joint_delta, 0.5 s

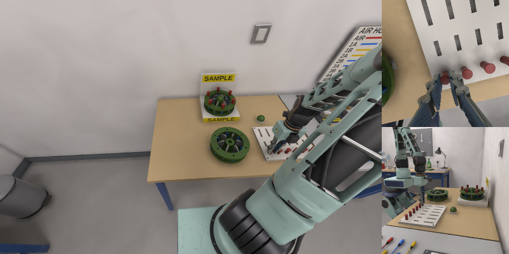R joints 58 31 19 117 -17 35 -27, 347 -289 849, 0 0 -100, -1 -100 0, 17. Torso joints 330. Base. Camera -3 130 1462, 65 -4 -76, -6 -100 0

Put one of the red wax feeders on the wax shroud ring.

R514437526494536565479483 B500500500
